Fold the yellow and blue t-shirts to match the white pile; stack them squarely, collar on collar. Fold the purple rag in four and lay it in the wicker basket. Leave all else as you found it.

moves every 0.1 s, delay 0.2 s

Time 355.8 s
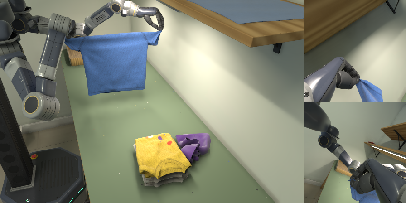C535 R402597519480584550490447584000t515536624i521548625m504548625r487547622l472549609e406625421 L513597554557582497418557504000t513459625i520452625m504449628r488453622l473451609e403615582

hold
hold
R498500502 L498499502
hold
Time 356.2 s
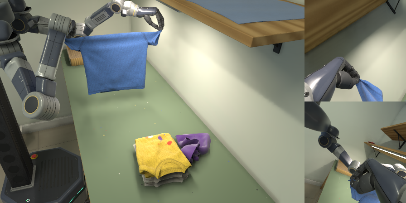C535 R402598519480584550490447584000t515536624i521548625m504548625r487547622l472549609e406625421 L513597554557582497418557504000t513459625i520452625m504449628r488453622l473451609e403615582

R497499502
L498500501
hold
hold
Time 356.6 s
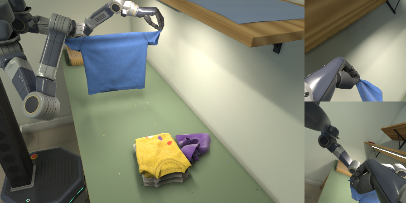C535 R402598519480584550490447584000t515536624i521548625m504548625r487547622l472549609e407625421 L513597555557582497418557504000t513459625i520452625m504449628r488453622l473451609e402616583

hold
hold
hold
hold
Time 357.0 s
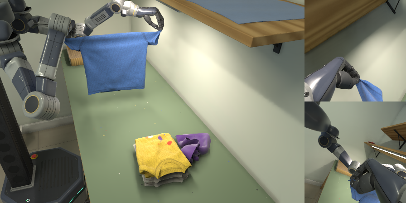C535 R402598519480584550490447584000t515536624i521548625m504548625r487547622l472549609e407625421 L513598555557582497418557504000t513459625i520452625m504449628r488453622l473451609e402616583

hold
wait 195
R500502492e493503496 L501501492
R503505483499500500500e486508492 L503504483500501500500
R505509476499500500500e482513493 L504509475
